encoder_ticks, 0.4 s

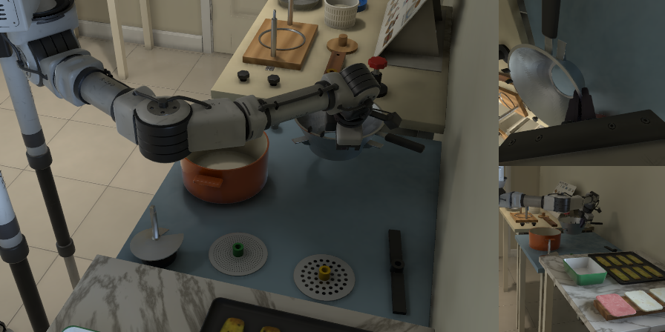R joints 56 90 -91 80 113 -77 28, 826 -71 123, 5 44 -90, -12 -89 -44, 2. Torso joints 627. Base. Camera 529 -1112 905, 7 78 -62, 100 -9 0
2687,3073,1017,2953,3337,1176,2365,2,627,0,0,2048

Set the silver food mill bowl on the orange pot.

2815,3126,1078,3148,3378,1156,2452,0,629,0,0,2048
